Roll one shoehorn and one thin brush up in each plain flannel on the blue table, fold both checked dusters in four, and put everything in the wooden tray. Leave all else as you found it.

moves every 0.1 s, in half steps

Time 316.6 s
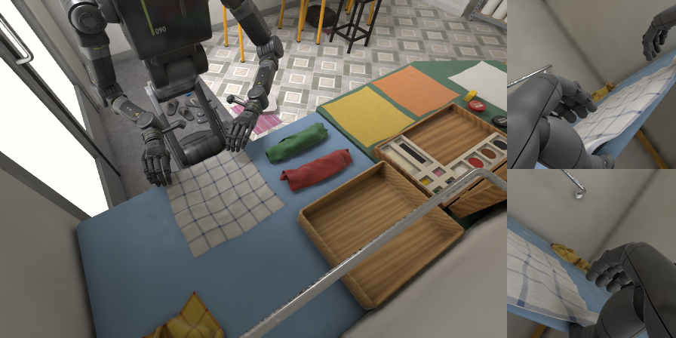C555 R430660355526565428522424439056t515511624i521581626m504581625r487581622l473584609e351652454 L479660387474564428523577560054t516488624i521419626m504419625r487418621l472416609e516643511

Rt500505500 Lt498498499
Lt498498500
Rt501503500i500499500m500499500r500499500 Lt498497500i500501500m500501500r500501500l500502500
R501500498t501501500i500493500m500493500r500493500l500494500 L503500499t499493500i500507500m500507500r500507500l500507500
R500502500i500488500m500488500r500488500l500489500 L504502501t499488500i500512500m500512500r500512500l500512500
R499504504t500504500i500499500m499500500r500495500l500494500 L504502501t499495500i500502500m500501500r500506500l500505500
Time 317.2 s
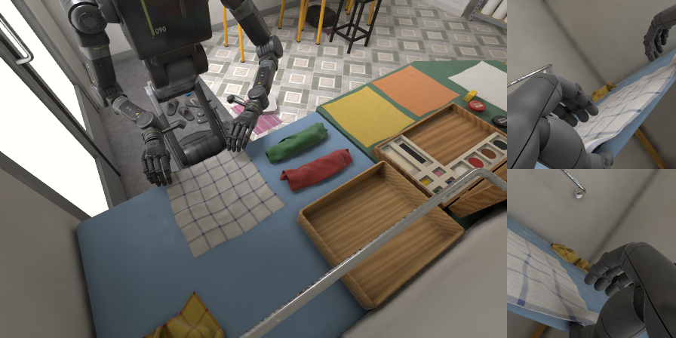C555 R430660355526564428522424439047t515511624i521573626m504573625r487573622l473576609e351652454 L480661388474564428522576560041t516483625i521427626m504427625r487426622l472425609e515644511

R499504504t501511499i500499499m500501499r500497500l500496500 L503502503t499490499i500503499m500501499r500505500l500504500
R499504504t501513499i500499499m500501499r500498500l500498500 L504502501t499486498i500504499m500501499r500504500l500503500
R499504504m500498500 L503502503
Rm500498500l500498500 L504502501
